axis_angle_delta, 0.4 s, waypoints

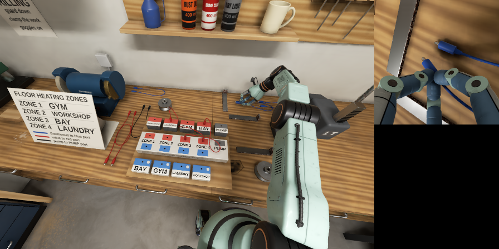R 706 -65 48, 10 44 -89, -19 -87 -45, 1, tips 0 -11 147, 6 1 144, -7 0 144. Base. Camera 41 219 675, 57 7 -82, 13 -99 0

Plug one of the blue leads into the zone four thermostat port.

position: -1.5 -0.2 2.0; thumb: 0.0 0.1 0.0; index: -1.2 -0.4 -0.7; middle: 1.2 -0.2 -0.7
base: 0.0 0.0 0.0
